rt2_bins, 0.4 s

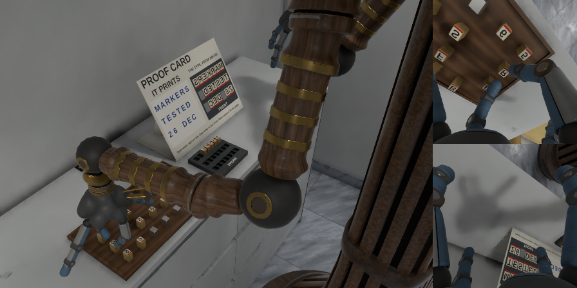R 569 -350 1122, 0 0 -100, 0 100 0, 195, tips 0 -110 179, 109 0 179, 0 109 179, -109 0 179. L 399 564 954, 0 2 -100, -98 -20 0, 24, tips 0 22 179, 146 0 158, 0 -22 179, -146 0 158. Camera -300 833 1826, 58 -53 -62, -67 -74 1

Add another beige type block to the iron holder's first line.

0 128 128 128 128 128 128 0 128 128 128 128 128 128 128 128 128 128 128 128 128 127 128 128 128 128 223 128 128 128 128 128 128 128 128 128 128 128 128
